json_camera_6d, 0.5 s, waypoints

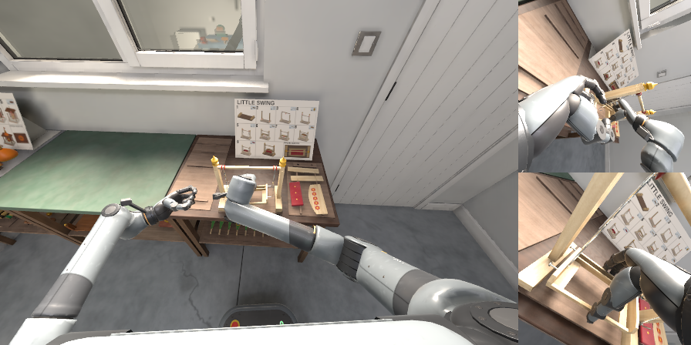R -49 86 725, 10 62 78, 0 -78 62, 78, tips 16 -7 124, 27 87 125, 6 87 124, -14 42 56. L -228 91 613, 99 -8 -14, -8 46 -88, 17, tips 17 -23 107, 26 -69 109, 6 -44 74, -13 -41 66. Base. Camera 1417, 0 -67 -74
{"right": {"position": [-0.049, 0.086, 0.725], "rotation": [-0.995, 0.063, 0.083, 0.002, -0.784, 0.620], "gripper": 0.078, "thumb": [0.016, -0.007, 0.124], "index": [0.027, 0.087, 0.125], "middle": [0.006, 0.087, 0.124], "ring": [-0.014, 0.042, 0.056]}, "left": {"position": [-0.228, 0.091, 0.613], "rotation": [-0.138, -0.883, -0.449, -0.085, 0.463, -0.883], "gripper": 0.017, "thumb": [0.017, -0.023, 0.107], "index": [0.026, -0.069, 0.109], "middle": [0.006, -0.044, 0.074], "ring": [-0.013, -0.041, 0.066]}, "base": [0.000, 0.000, 0.000]}

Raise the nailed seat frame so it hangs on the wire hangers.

{"right": {"position": [-0.039, 0.078, 0.716], "rotation": [-0.973, 0.151, 0.173, -0.011, -0.784, 0.621], "gripper": 0.063, "thumb": [0.017, 0.009, 0.127], "index": [0.026, 0.079, 0.125], "middle": [0.006, 0.078, 0.123], "ring": [-0.013, 0.043, 0.056]}, "left": {"position": [-0.228, 0.091, 0.613], "rotation": [-0.137, -0.882, -0.450, -0.083, 0.463, -0.882], "gripper": 0.017, "thumb": [0.017, -0.023, 0.107], "index": [0.026, -0.069, 0.109], "middle": [0.006, -0.044, 0.074], "ring": [-0.013, -0.041, 0.066]}, "base": [0.000, 0.000, 0.000]}
